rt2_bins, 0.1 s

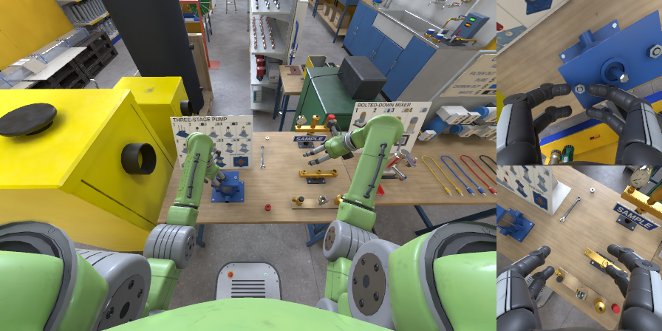R 532 -281 289, 41 28 -87, 57 -82 0, 86, tips 19 -51 147, 18 51 147, -18 51 147, -18 -50 147. L 482 165 141, 0 0 -100, -50 -87 0, 21, tips 19 18 130, 18 -19 130, -18 -18 130, -18 18 130. Base. Head 0 55. Camera 105 -1 810, 57 0 -82, 0 -100 0

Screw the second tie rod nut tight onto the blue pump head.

0 128 128 128 128 128 128 81 128 128 128 128 128 128 128 128 128 128 128 128 128 128 128 128 128 128 232 128 128 128 128 128 128 128 128 128 128 128 128 128 128 128 128 128
